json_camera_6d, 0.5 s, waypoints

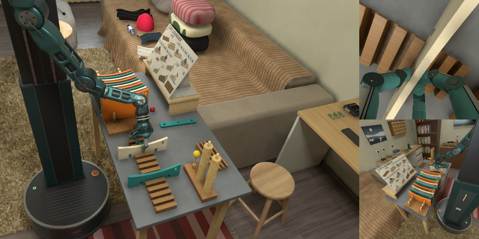R -189 128 1606, -11 74 66, -38 -65 66, 5, tips 0 -19 153, 6 3 150, -6 3 151. Base. Camera 2014, 11 -74 -66
{"arm": {"position": [-0.189, 0.128, 1.606], "rotation": [-0.917, 0.181, -0.356, -0.383, -0.645, 0.661], "gripper": 0.005, "thumb": [0.000, -0.019, 0.153], "index": [0.006, 0.003, 0.150], "middle": [-0.006, 0.003, 0.151]}, "base": [0.000, 0.000, 0.000]}

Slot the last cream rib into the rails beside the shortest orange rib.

{"arm": {"position": [-0.185, 0.105, 1.585], "rotation": [-0.917, 0.181, -0.355, -0.384, -0.645, 0.661], "gripper": 0.011, "thumb": [0.000, 0.004, 0.140], "index": [-0.015, -0.009, 0.134], "middle": [0.018, -0.011, 0.132]}, "base": [0.000, 0.000, 0.000]}
